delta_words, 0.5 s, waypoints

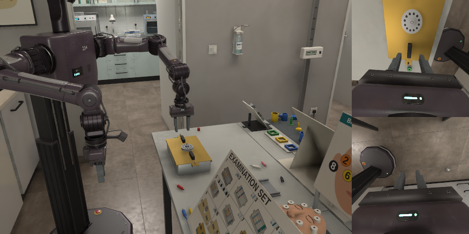R -269 546 823, 0 100 0, 19 0 -98, 28. L 15 580 1270, 1 100 0, -98 1 -21, 48. Base. Camera 709, -1 38 93, 100 3 0

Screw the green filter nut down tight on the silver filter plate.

R right 0 tipaway 0 L left 30 down 28 away 118 tipaway 0 B500500500
